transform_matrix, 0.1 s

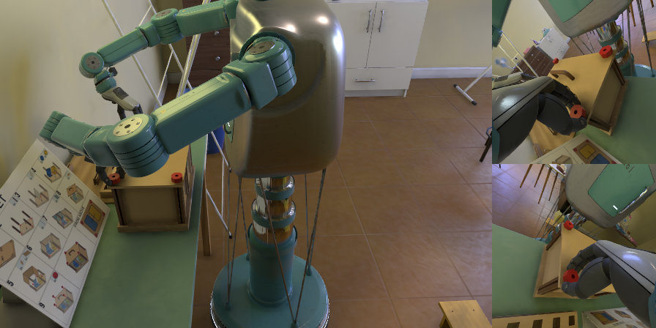R 452 -137 930, 0 0 -100, -88 48 0, 26, tips 15 27 124, 24 66 126, 7 69 125. L 450 136 930, 0 0 -100, 52 85 0, 24, tips 16 -27 124, 24 -66 125, 7 -67 125. Base. Camera 123 1048 1597, -3 -82 -57, -100 4 -1
right matrix: -0.477 -0.879 0.001 0.452 -0.879 0.477 -0.004 -0.137 0.003 -0.003 -1.000 0.930; gripper: 0.026; thumb: 0.015 0.027 0.124; index: 0.024 0.066 0.126; middle: 0.007 0.069 0.125
left matrix: -0.854 0.521 0.000 0.450 0.521 0.854 0.003 0.136 0.002 0.003 -1.000 0.930; gripper: 0.024; thumb: 0.016 -0.027 0.124; index: 0.024 -0.066 0.125; middle: 0.007 -0.067 0.125
base: 0.000 0.000 0.000

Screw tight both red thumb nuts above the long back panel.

right matrix: -0.828 -0.561 0.000 0.453 -0.561 0.828 -0.004 -0.137 0.003 -0.003 -1.000 0.930; gripper: 0.010; thumb: 0.016 0.034 0.122; index: 0.023 0.060 0.124; middle: 0.007 0.064 0.124
left matrix: -0.585 0.811 0.001 0.450 0.811 0.585 0.003 0.134 0.002 0.003 -1.000 0.930; gripper: 0.009; thumb: 0.016 -0.037 0.121; index: 0.023 -0.062 0.124; middle: 0.007 -0.060 0.123
